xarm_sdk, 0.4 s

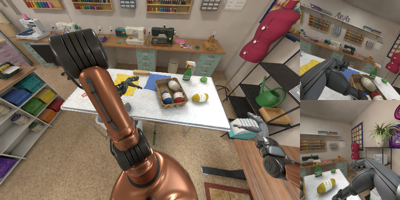R 549 -32 295, 24 84 -49, 95 -8 32, 81, tips 13 -10 103, 18 89 104, 3 90 105, -11 90 102. L 267 502 317, 89 -32 -33, -35 -93 -4, 81, tips 13 10 103, 18 -89 104, 3 -89 105, -11 -90 102. Camera 26 61 758, 37 50 -78, 80 -60 0
right.set_servo_cartesian([549.2, -32.4, 295.4, 147.5, -54.1, 112.2])
right.set_gripper_position(850)
right.move_thumb(12.5, -10.3, 103.3)
right.move_index(17.8, 89.0, 104.3)
right.move_middle(3.3, 89.6, 105.3)
right.move_ring(-10.6, 89.9, 102.2)
left.set_servo_cartesian([267.4, 502.1, 316.6, -172.8, -70.7, -27.5])
left.set_gripper_position(850)
left.move_thumb(12.6, 10.3, 103.3)
left.move_index(17.8, -89.0, 104.3)
left.move_middle(3.3, -89.5, 105.3)
left.move_ring(-10.6, -90.1, 102.1)

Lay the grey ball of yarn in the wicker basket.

right.set_servo_cartesian([548.8, -33.0, 250.4, 147.4, -54.1, 112.3])
left.set_servo_cartesian([267.6, 502.0, 271.7, -172.7, -70.8, -27.6])
